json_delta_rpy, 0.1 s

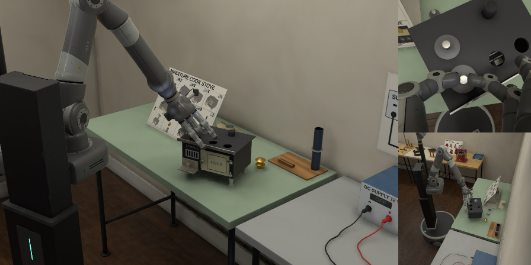R 532 -208 184, 42 -29 -86, -50 -87 4, 10, tips 0 -19 157, 30 95 176, 0 14 160, -30 95 176. Base. Camera -1129 -1228 1057, 78 47 -41, 52 -86 0

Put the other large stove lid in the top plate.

{"arm": {"position": {"x": -0.3, "y": -0.5, "z": -0.2}, "grip": 0.00}}
